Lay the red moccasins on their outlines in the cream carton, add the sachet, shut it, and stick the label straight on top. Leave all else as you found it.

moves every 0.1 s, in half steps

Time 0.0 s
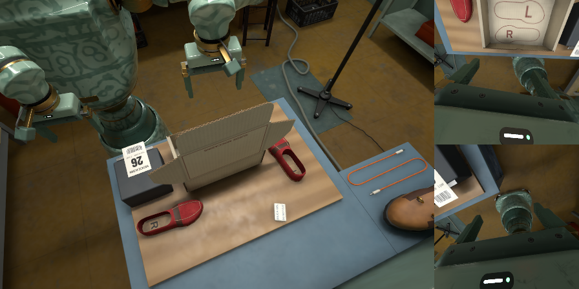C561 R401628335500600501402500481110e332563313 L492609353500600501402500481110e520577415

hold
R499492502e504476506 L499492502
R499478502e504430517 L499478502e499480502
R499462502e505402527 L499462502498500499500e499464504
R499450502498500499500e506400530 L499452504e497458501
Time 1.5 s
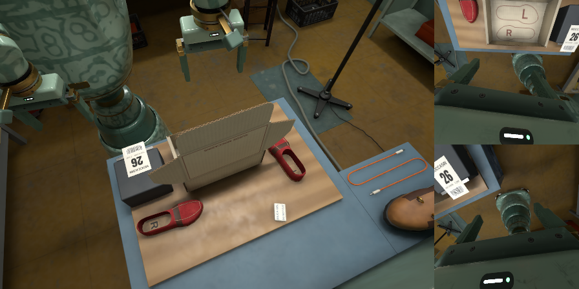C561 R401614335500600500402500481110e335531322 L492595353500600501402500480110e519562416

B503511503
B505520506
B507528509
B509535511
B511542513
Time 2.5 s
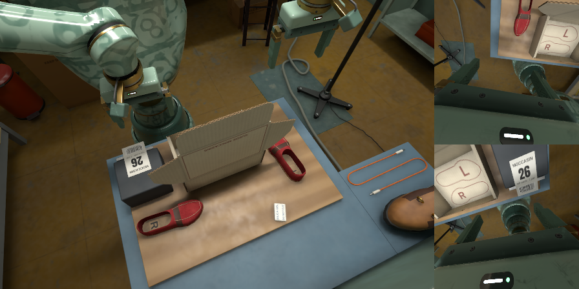C561 R455614337500600500404500472110e386531318 L543595363500600501404500471110e561562427

B514557518
B514555517
B513551516
B512548515
B510542513
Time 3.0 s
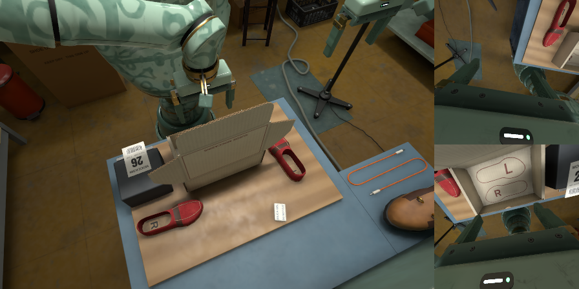C561 R489614341500600500406500466110e423531318 L576595372500600501406500466110e590562438

B509536510
B507529508
B505521506
B503512504
hold
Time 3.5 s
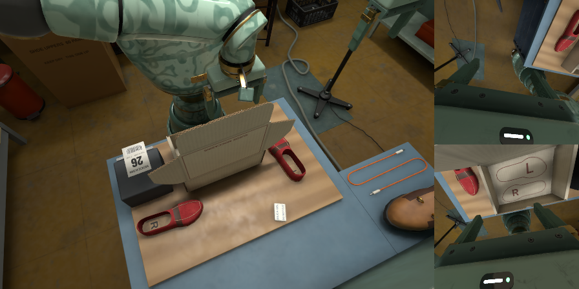C561 R503614343500600500407500463110e440531318 L590595377500600501407500463110e604562443

hold
hold
hold
hold
L493504491500508500460
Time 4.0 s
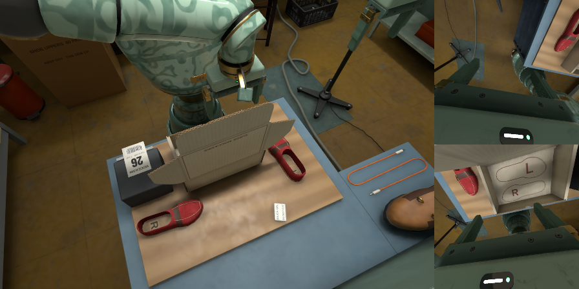C561 R503614343500600500407500463110e440531318 L589595377500600501407500463110e604562443

L482510478502520501460
L471520464502534501460
L460530447501548503460
L452538435503556503477e500532419
L447542429503562503500e494526412
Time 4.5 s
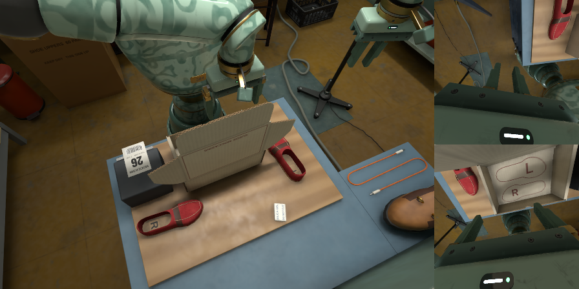C561 R503614343500600500407500463110e440531318 L579603363499600504400498505026e605569428

L446542427500564504500e487534414
L448546427500566504500e480536411
L449552425500566504500
L450554424500564504500e465544416
L451554426500564506500e459544421
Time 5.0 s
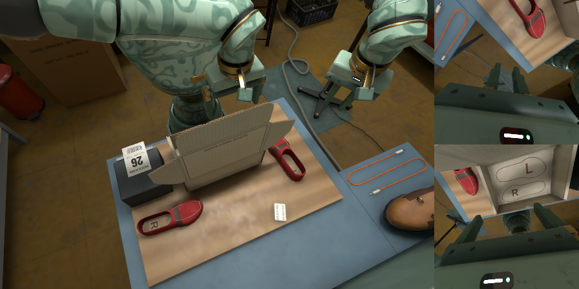C561 R503614343500600500407500463110e440530318 L565617343497600508422493562026e599579404

L452552429500566506500e451552426
L456550435500566506500e448548434
L462544441499564508500e452536446
L469536452499564508500
L476528461499564508500e462522464
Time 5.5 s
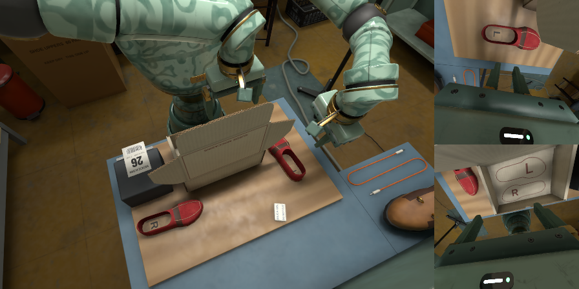C561 R503614343500600500407500463110e440531318 L555628327495599511467488594026e585590386

L483524470499564508500e469518474
L489520477497564507500e477510481
L493518485496564509500e483512487
L495514490498564510500e486510491
L496514494498564510500e489508494
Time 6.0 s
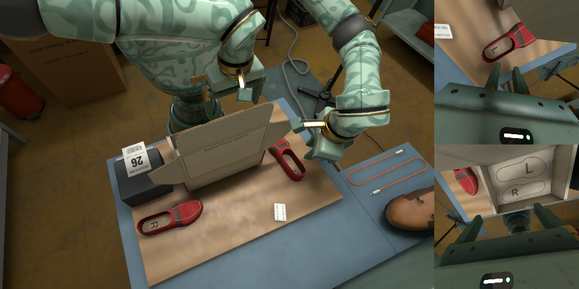C561 R503614343500600500407500463110e440531318 L552634322494599515529488595026e579593381

L494510498498564510500e491504495
L493512502498564512500e493506497
L493512502498564512500e491510496
L491512501498562512500e493506495
L490512503498558512500e493506495
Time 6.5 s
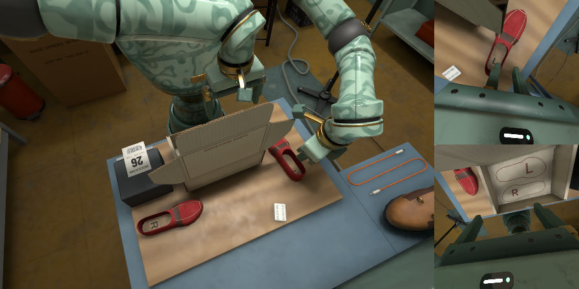C561 R503614343500600500407500463110e440531318 L550638321492598518582496557026e576595380

L493508502498548510500
L493506502500534506500
L495502502499518502500
L497500501
hold
hold
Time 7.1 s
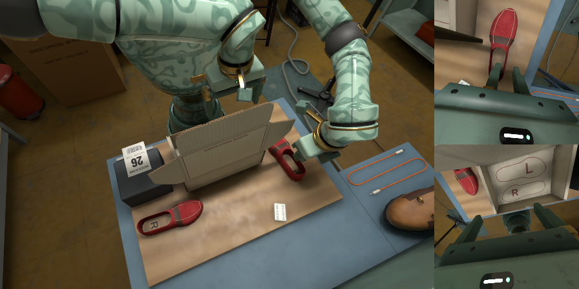C561 R503614343500600500407500463110e440531318 L549639321492598519592500538026e575597379

L499506504
L495514507
L494524511
L493530512
L495534513
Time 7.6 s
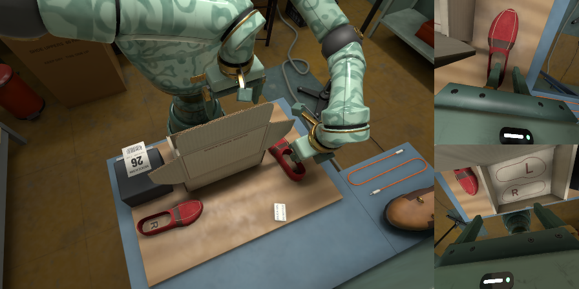C561 R503614343500600500407500463110e440531318 L548644323492598519592500538026e574600381

L496530509
L497522507
L498516506
hold
hold
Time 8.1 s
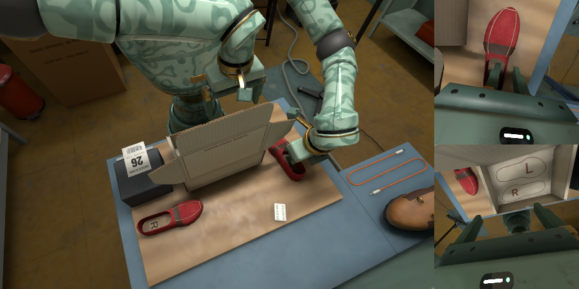C561 R503614343500600500407500463110e440531318 L547650325492598519592500538026e573604383

hold
hold
R499500502500500500460 L500500500500500500474
R499500502500500500460
R500498500500500500460
R500498500500500500460
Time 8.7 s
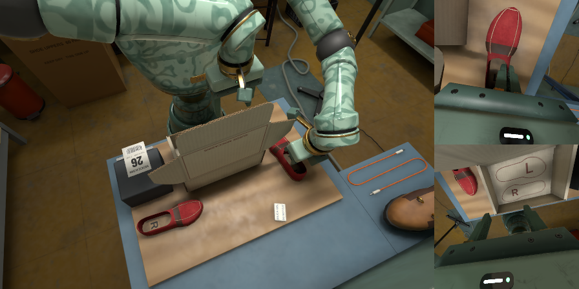C561 R503614343500600501407500463070e440531318 L548650325492598519592500538004e573604383

R500500500500500500460
R499500502500500500485
hold
hold
R496498499 L499498502
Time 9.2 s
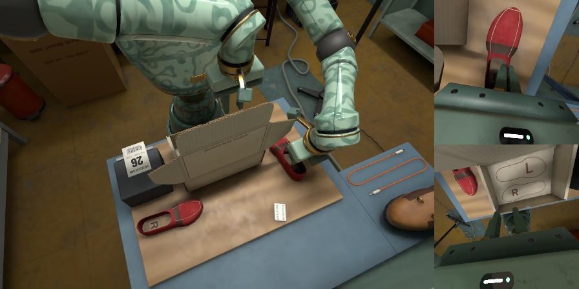C561 R503614343500600501407500463026e440531318 L548650325492598519592500538004e573604383

R486500491500496500500 L499492502500498500500
R472504483500492500500 L500484504500496500500
R451508471500486500500 L508470512498484499500
R431510457500478500500 L518458520497472497500
R416510450500472500500 L525450531495458496500
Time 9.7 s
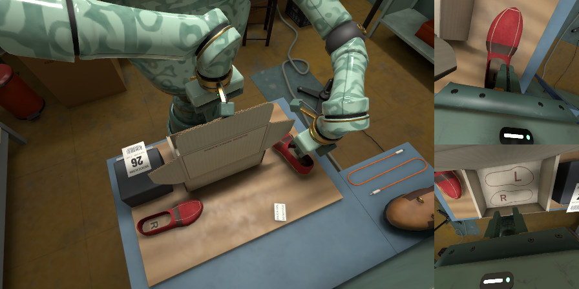C561 R490615335500600501413501451026e429533314 L550643328491598515585499553004e578601386

R407510446499468502500 L532444540493444497500
R404510447499462502500 L534438547492440499500
R403510447499458502500 L529434554494440500500
R404508443499454502500 L509434555496448500500
R406506437499450502500 L484436554497460501500
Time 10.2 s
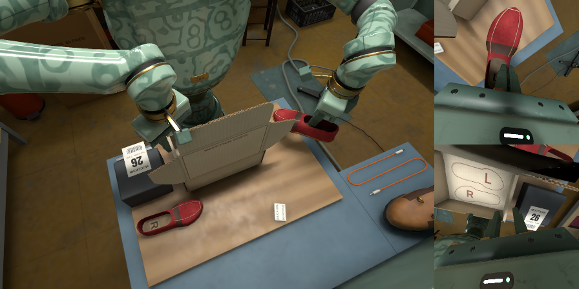C561 R465618319500600500438501421026e398541312 L556626341488599502548504588004e594589401

R415506430499446502500 L451444546499472502500
R426510419499444502500 L425450536499478502500
R438514409499442502500 L406458523499470504500
R454520406499440502500 L400466512498460506500
R471532406499440502500 L396480499497454507500e472492438
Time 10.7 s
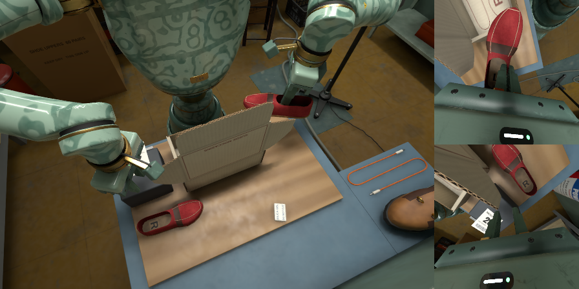C561 R448622296500600501488501401026e380551316 L534615348487599496518507598004e596580397

R490546407499442502500 L396496487495450507500e460504430
R513556419500450500500 L400516469495454507500e450514428
R529560434498460499500 L405530458497460507500e440526431
R535552451496474499500 L410538449497466507500
R535538470498486499500 L416538445495470507500
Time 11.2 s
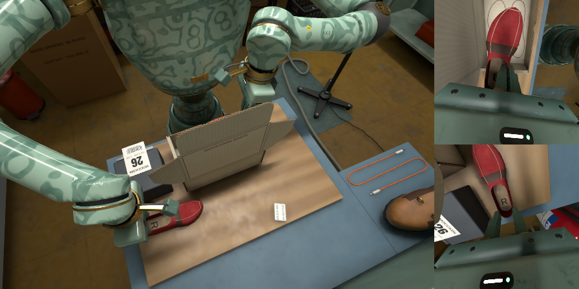C561 R453637278500600501525501403026e390562312 L508622338485598488479509597004e581584378

R525520486498494499500 L432532453495476507500
R512508496 L449526464496482505500
R504500500 L468516477499490504500
L483506487499496502500
hold
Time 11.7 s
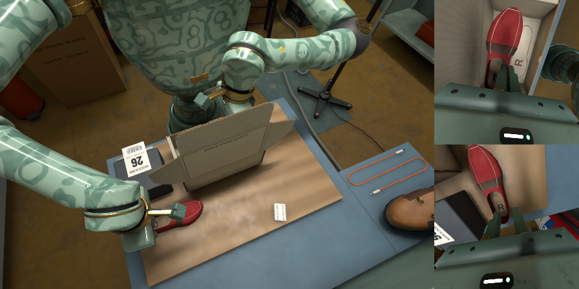C561 R455639277500600500527500404026e394564311 L498627331484598484468510594004e570589371

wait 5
R499498502
hold
hold
R502506501 L499510497
R506514502 L500522496e493526508
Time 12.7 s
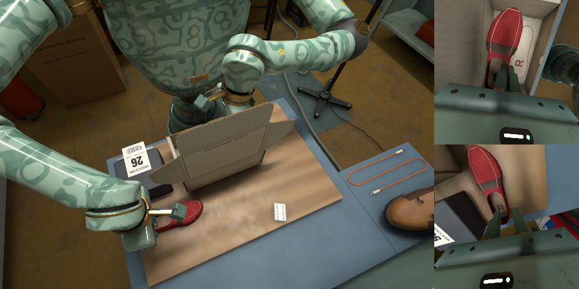C561 R455640277500600500527500404026e394565311 L498629330484598484467510594004e570589371

R509524504500498500500 L500542496
R509532504 L498556493
R506532502 L498562493
R502530501 L500562496497500501500
R502522501 L501550498
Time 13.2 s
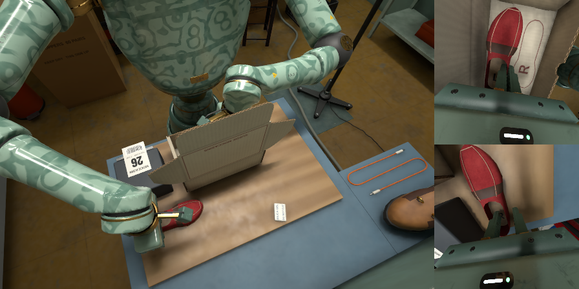C561 R457648277500600500528500404026e396569310 L498644329484597484468510594004e567601376

R501514503 L503538499
L500522500
L499512502
hold
hold
hold
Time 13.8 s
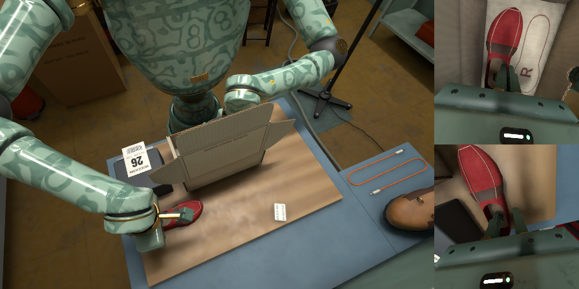C561 R457649277500600500528500404026e397570310 L498649329484597484468510594004e567604378

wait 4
R500500500500500500474 L497498501500500500510
hold
L500498500
hold
R499494502 L502496501
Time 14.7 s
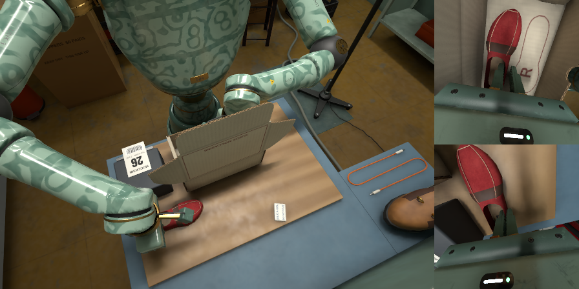C561 R457649277500600500527500404003e397570310 L498649329484597484468510594014e567604378

R497488501 L501488503
R490472498 L505474508500498500500
R479454494 L510458512
R462436492 L518442520503494499500
R448422489 L527430529504488500500
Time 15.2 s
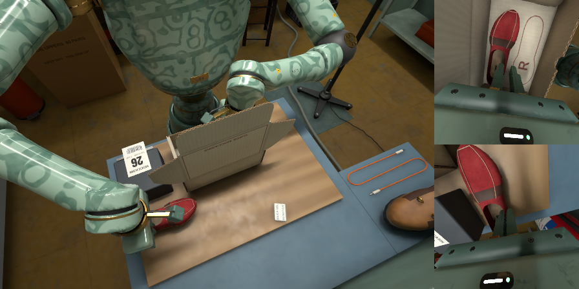C561 R452640276500600500528500404003e391565311 L501640331484597484465510593014e571598376

R439414492 L538420536506484500500e544442503
R434412494 L547414539506480500500e548432507
R429414501 L552408539508478501500e552420511
R427422513502498501500 L555410531508478501500e549416516
R427430528 L560410516509476499500e542412518
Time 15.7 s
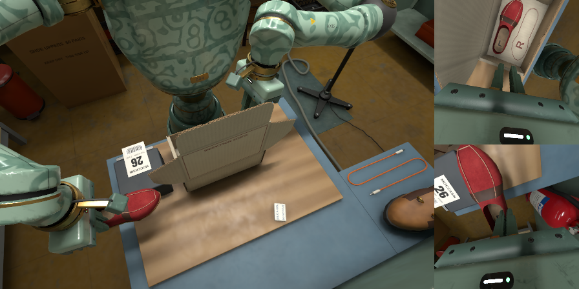C561 R434617275500600500528499404003e375555319 L514616340487598486448505585014e584579379

R434442546 L563414498509474499500e533420519
R453456563 L565422475509472499500
R483472581502498501500 L567436452509468499500
R516482587502496501500 L565458435509462499500
R547488586 L559482422510458497500
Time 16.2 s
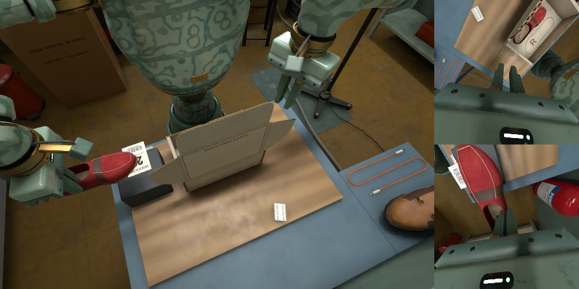C561 R426606293500600499530499405003e362552329 L531598331491599491426499567014e589562382

R567494585502498501500 L547508415510456497500
R575500584e538476474 L535532413510456497500e461510456
R578510576503498499500e551474466 L518554417508460496500
R585520570e567484457 L503574422506466496500
R589530563501498498500e582496452 L494586431504472495500
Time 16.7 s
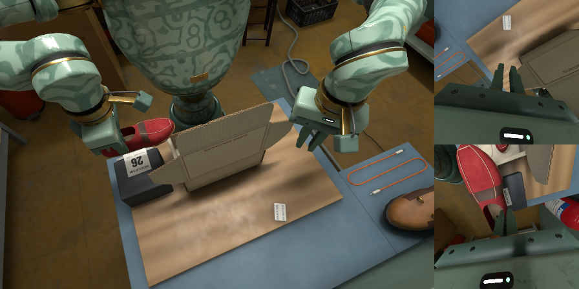C561 R443607312499600500531500405003e374547321 L539606310495600497407497537014e578564371

R592538551e593500451 L486594439501476496500
R595542542 L482596444500480496500
R596548536 L482598446500484496500
R591550530501498498500 L482594451501486498500
R585548523 L485586456501486498500
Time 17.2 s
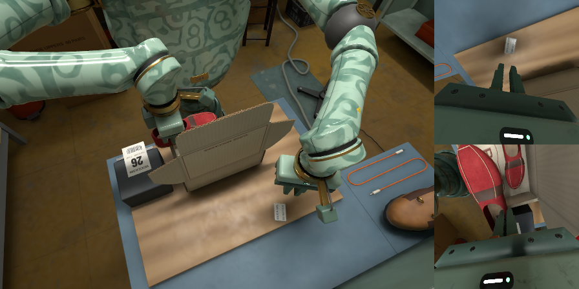C561 R470620325499600500532500405003e402549310 L535633293499600500401499516014e560577361

R572540518 L487570465499490497500
R551528513 L489548479499494497500
R529518509 L492528488
R511508504
hold
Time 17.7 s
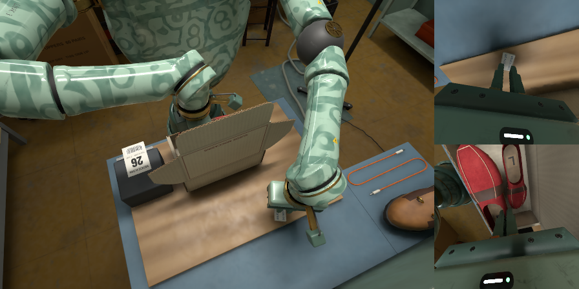C561 R482627328500600500533500406003e415554308 L533644287500600501401500510014e548581357

L499500502498500499500
hold
hold
R499510502 L500504500500500500530
R499524504 L500506500
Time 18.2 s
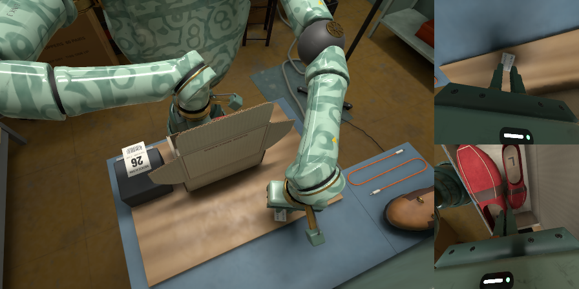C561 R482628328500600500533500406003e415554308 L533645287500600500401500510031e548581357

R500542506 L500510500500498500500
R499556508 L500514500
R497562507 L500518500500498500500
R498560506 L502520501
R499550504 L502522501
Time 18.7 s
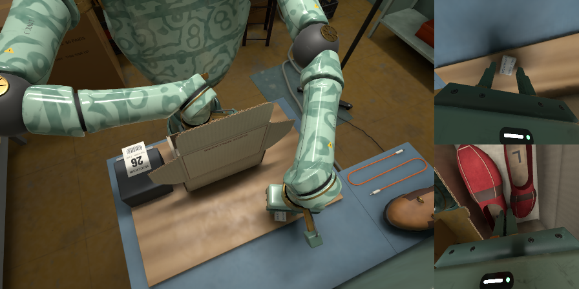C561 R482643329500600500533500405003e416565308 L533649287500600500400500509044e546583357

R499536502 L499522502
R497520501 L499518502
R499510502 L500514500500498500500
L500508500
L499506502
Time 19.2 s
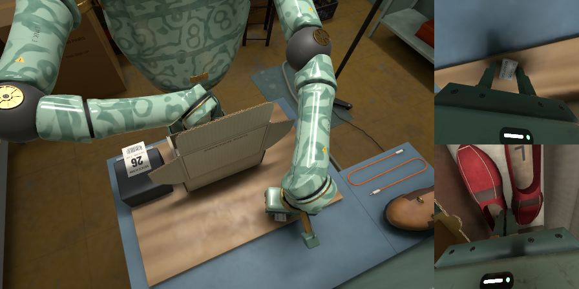C561 R482648329500600500533500405003e417569308 L533653287500600500400500508044e543584357

R500502500
hold
hold
R500500500
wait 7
R500500500500500500511 L499506502499500502467
hold
hold
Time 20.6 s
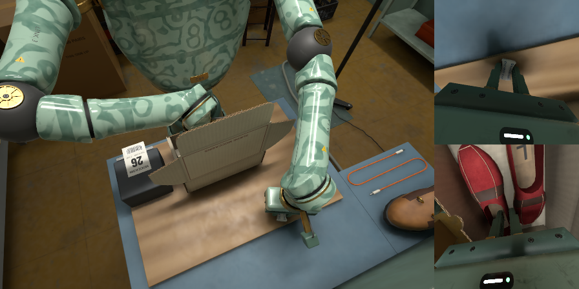C561 R482648329500600500533500405014e417569308 L534654287500600500400500508014e544584357

hold
R500498500 L496504500
R500492500 L496500500
R498482499 L497492503
R492466499 L507474509
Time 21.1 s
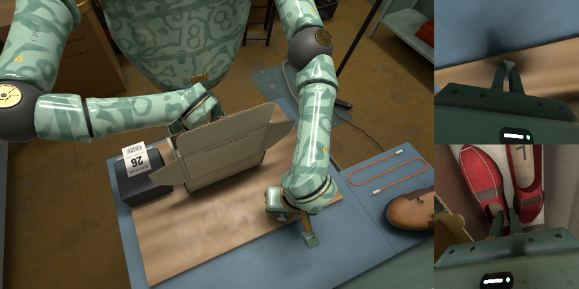C561 R482647329500600500533500405014e416568308 L533653287500600500400500508012e545584357

R484450498 L522456517
R470436495 L536442530
R454430491 L545434545
R440422484501498498500 L551428558500496500500
R433420475501498496500 L549430568502494501500
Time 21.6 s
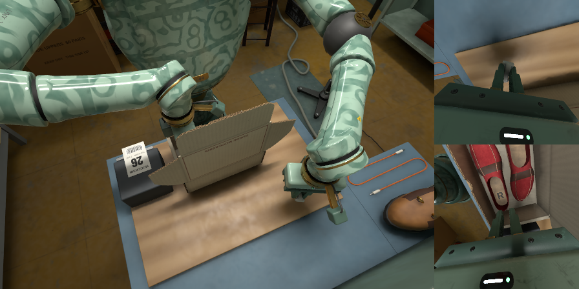C561 R474632327500600500533500406014e403555309 L542640295500600499400500508012e567580365

R436420465503498497500 L543436578502490501500
R446418456503496497500 L538440587502486501500
R460416447501496496500 L530450597502482501500
R476420438501498496500 L518460601502480501500
R491434428 L503472601504478501500
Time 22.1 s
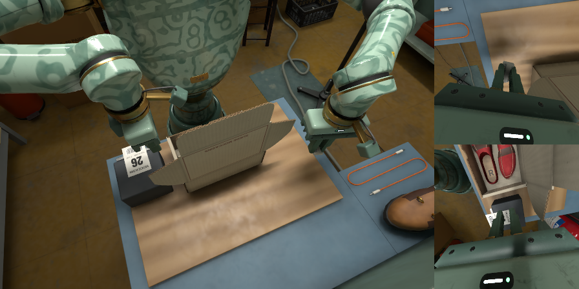C561 R459607314506600502536500407014e384546316 L552623321500600499400500493012e589572384

R504452427500498500500 L483482596504476501500
R511474436500498500500 L456492584504480501500
R514488452 L429498570502488501500
R508496473 L408502547502494501500
L396504527
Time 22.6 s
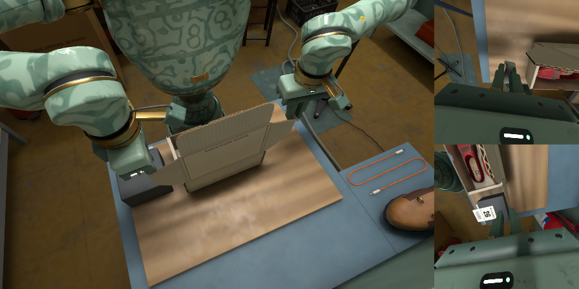C561 R462600299506600503536500407014e387544315 L539621341501600499402500479012e593568388

L390508510
L388512497502498501500
L391518483501494503500
R499500502501500498500 L395524472501492503500e422518430
L401532463499488502500e416526439
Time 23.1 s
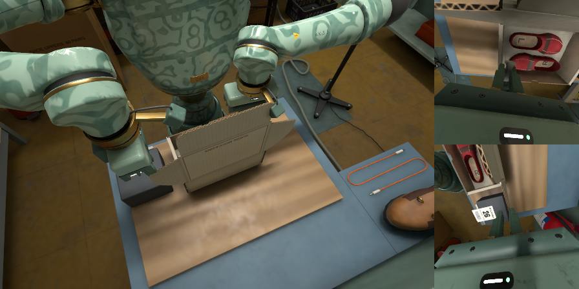C561 R462600299506600502536500407014e387544315 L512625340501600500403501476012e575568368

L409538457499486502500e416528450
L427542460499486502500e429532463
L446546467499488502500e444536477
L467544479497492501500e465536491
L485536490497496501500e481530499
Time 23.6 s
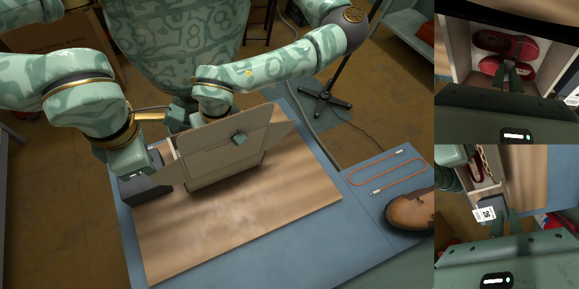C561 R461600299507600503536500407014e387544315 L492637330500600500407501464012e558576360

L495526496e493520502
L501514498
L500506500
hold
hold
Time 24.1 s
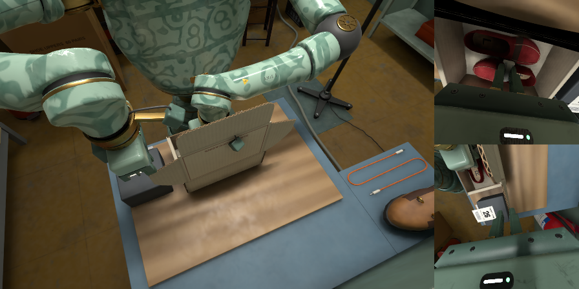C561 R461600299507600503536500407014e387544315 L491641329500600500407500464012e557579360

L502500501500500500525
hold
hold
hold
hold
L499494502
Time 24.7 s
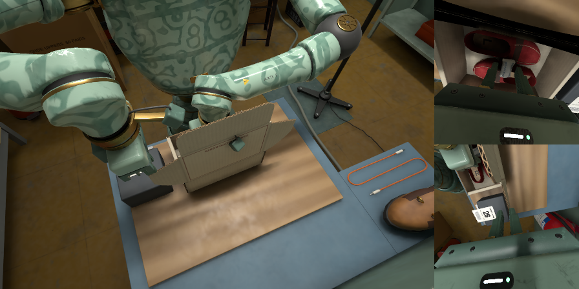C561 R461600299507600503536500407014e387544315 L492641329500600500407500464037e557579360

L501486503
L507472505500508500500
L517456513500520500500
L530442522499534502500
L545434528497548501500
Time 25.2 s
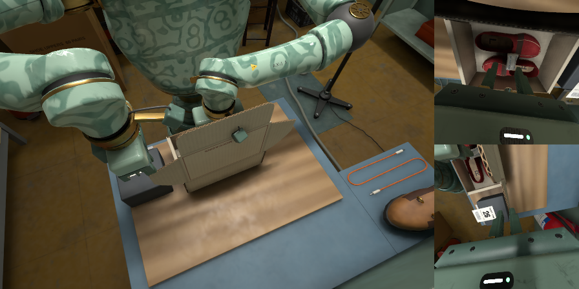C561 R461600299507600503536500407014e387544315 L495632332499600500403499477037e562573361

L556428532497560501500e558468528
L563424532499564502500e561472536
L567424525497564501500e561472542
L570424518498564499500e557470543
L574426506498566499500e549474542
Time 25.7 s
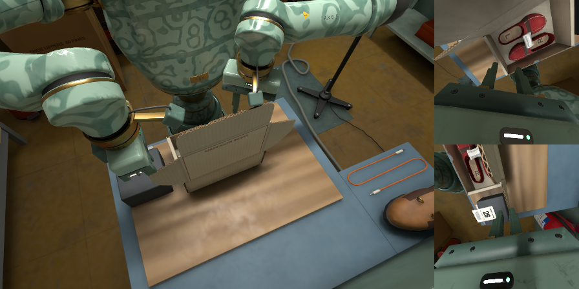C561 R461600299507600503536500407014e387544315 L511613338497600498405497530037e579565371

L576432492497566501500e541482539
L572446478496566500500e529496530
L566464467496566499500e518510520
L555484461496560499500
L543500460496552499500
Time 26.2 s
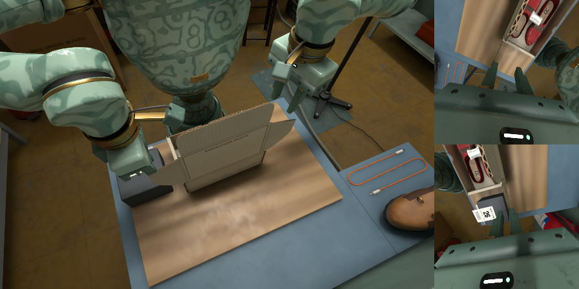C561 R461600299507600503536500407014e387544315 L531599332494600498444498583037e586565378

L526508469496538499500
L513510481498524499500
L505506491498512499500
hold
hold
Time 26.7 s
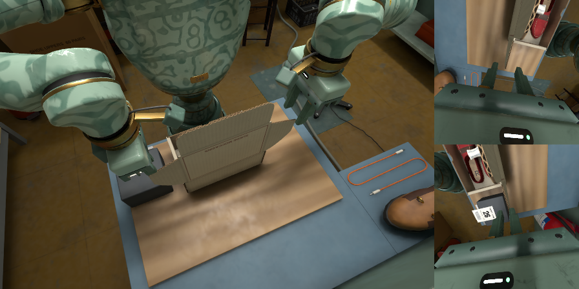C561 R461600299507600503536500407014e387544315 L535600327494600498463500593037e585569378

hold
R501500498 L501498498
R503500497 L503498497 B498499500
R504498495 L504500495 B497499500
R504498495 L504500495 B495499500
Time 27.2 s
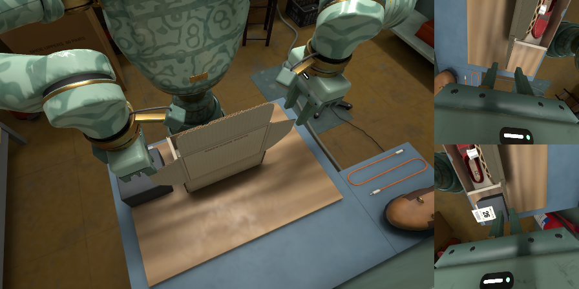C561 R462600299507600503537500407014e387544315 L535600327494600498463500593037e584569378

R508498490 L507498492 B494498500
R511498489 L511498489 B492497500
R512498485 L512498485 B491497500
R513500483 L513500483 B490497500
R513500481 L515498482 B489497500
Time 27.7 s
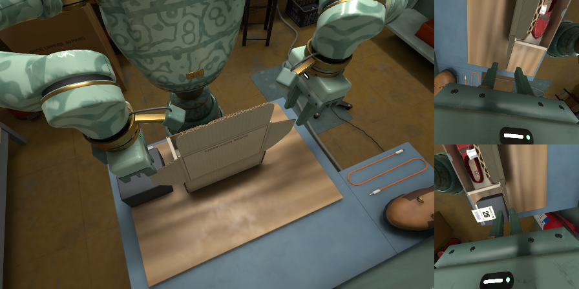C561 R462600298507600503537500407014e388544317 L535600327494600498463500593037e581570381

R516500480 L516500480e492510493 B487496500
R516498480 L517498478 B487495501
R517498478 L517500477 B486495501
R520498475 L520500475 B485496500
R520498475 L521500478 B485496500
